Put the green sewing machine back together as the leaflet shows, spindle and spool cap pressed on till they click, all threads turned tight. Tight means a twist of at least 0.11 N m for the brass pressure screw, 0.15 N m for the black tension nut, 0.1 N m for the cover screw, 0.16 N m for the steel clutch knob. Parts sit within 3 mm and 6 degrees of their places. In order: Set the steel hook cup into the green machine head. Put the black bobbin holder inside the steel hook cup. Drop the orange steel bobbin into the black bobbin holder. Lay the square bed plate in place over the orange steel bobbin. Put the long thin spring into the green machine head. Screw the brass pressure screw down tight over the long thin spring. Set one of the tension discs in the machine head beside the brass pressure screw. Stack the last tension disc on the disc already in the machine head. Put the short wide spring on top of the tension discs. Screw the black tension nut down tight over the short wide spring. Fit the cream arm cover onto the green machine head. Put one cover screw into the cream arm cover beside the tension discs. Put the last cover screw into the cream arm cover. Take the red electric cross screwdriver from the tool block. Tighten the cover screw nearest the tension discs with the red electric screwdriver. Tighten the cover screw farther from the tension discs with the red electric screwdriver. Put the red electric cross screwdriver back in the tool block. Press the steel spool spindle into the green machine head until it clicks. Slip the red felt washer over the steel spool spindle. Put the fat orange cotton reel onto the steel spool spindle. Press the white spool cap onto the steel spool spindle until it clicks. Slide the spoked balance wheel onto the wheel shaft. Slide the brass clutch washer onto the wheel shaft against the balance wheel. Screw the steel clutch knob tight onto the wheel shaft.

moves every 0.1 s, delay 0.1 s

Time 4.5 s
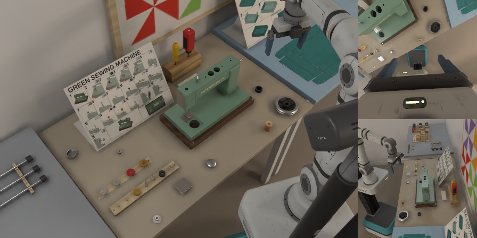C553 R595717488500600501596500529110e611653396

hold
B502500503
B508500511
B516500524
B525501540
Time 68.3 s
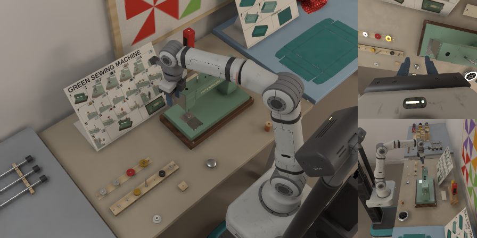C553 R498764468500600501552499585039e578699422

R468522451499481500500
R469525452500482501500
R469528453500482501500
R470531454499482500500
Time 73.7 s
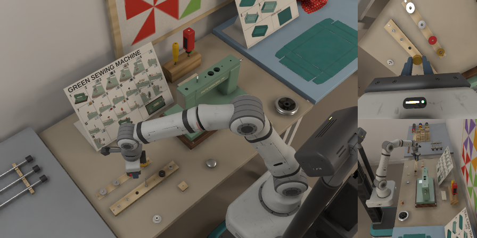C553 R465797415499600500492500600025e553708409

R525463548500518499500
R529466548500518500500
R531467548501517500500
R534469548501517500500
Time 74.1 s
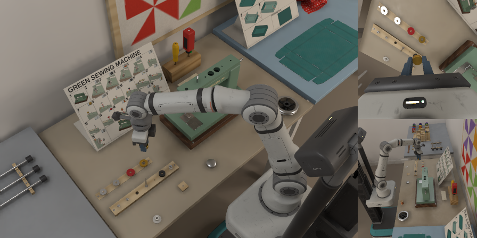C553 R475781434500600499518501598025e563703415

R534470548500517499500
R535472548500517499500
R535473549500517499500
R534474550501518500500
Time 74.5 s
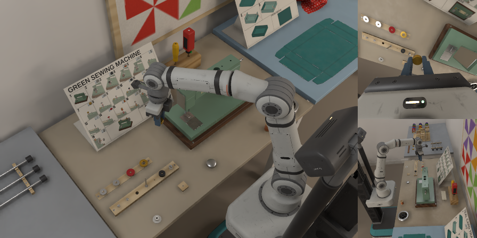C553 R489769454500600499541501591025e574700419

R534477552501518500500
R533485552501518499500
R531492550500517499500
R526500541500514500500
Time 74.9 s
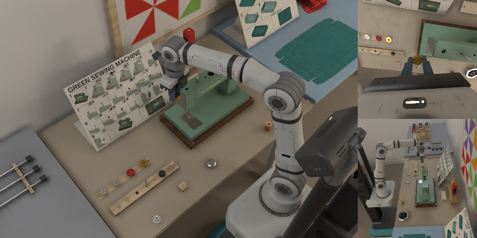C553 R503760474500600500562500578025e579699423

R520505531501511500500
R513507519501507499500
R507505510500504499500
R503502504500502500500
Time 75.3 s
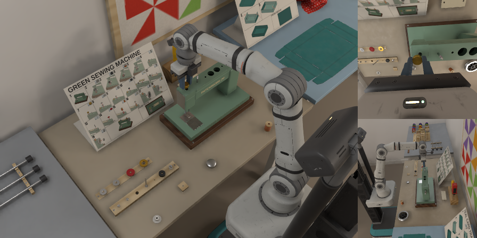C553 R511761488500600500574500567025e581699426

hold
hold
hold
hold
hold
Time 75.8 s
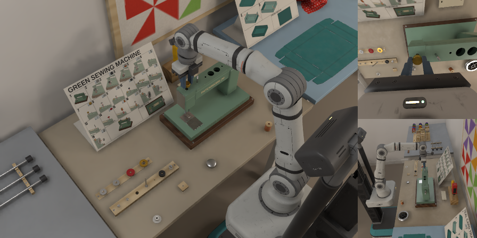C553 R512762489500600500575500566025e581699427

R500500500
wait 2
R500501500
R500503500
R500504499
R500505499
R500505500
